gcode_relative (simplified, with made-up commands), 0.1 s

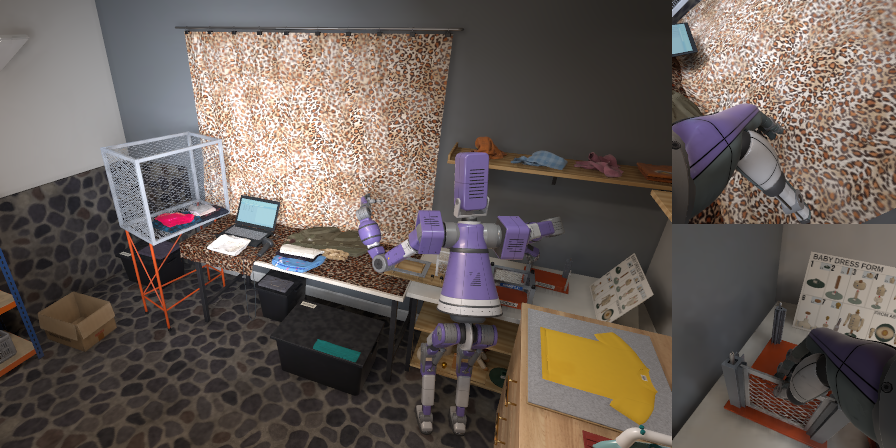R 481 -527 120, 36 -21 -91, -41 -91 4, 0, tips 15 39 125, 24 55 125, 6 54 126, -10 43 56. L 559 412 458, 67 -74 -2, -74 -67 0, 96, tips 15 12 123, 21 -106 124, 4 -106 125, -13 -107 122. Base. Camera -1641 557 1340, 90 4 -43, 4 -100 1

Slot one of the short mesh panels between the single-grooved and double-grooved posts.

T1 G91 G1 X0.0 Y0.0 Z0.0 A0.0 B0.0 C0.0 S1.9
T1 M100 (index) -0.1 1.8 0.1
T1 M100 (middle) 0.1 1.7 0.1
